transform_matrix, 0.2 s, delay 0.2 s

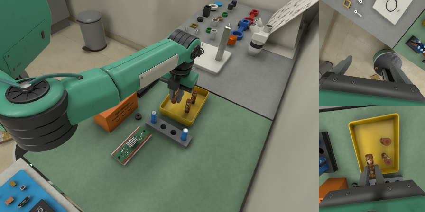R 668 -37 71, 0 0 -100, 95 -31 0, 17. L 479 403 305, 0 0 -100, 0 -100 0, 110. Camera 686 -494 582, -10 62 -78, 98 19 3
right matrix: 0.309 0.951 -0.003 0.668 0.951 -0.309 -0.003 -0.037 -0.004 -0.002 -1.000 0.071; gripper: 0.017
left matrix: 1.000 0.000 -0.002 0.479 0.000 -1.000 -0.003 0.403 -0.002 0.003 -1.000 0.305; gripper: 0.110

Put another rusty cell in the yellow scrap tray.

right matrix: 0.333 0.943 -0.005 0.670 0.943 -0.333 -0.004 -0.038 -0.005 -0.003 -1.000 0.021; gripper: 0.008
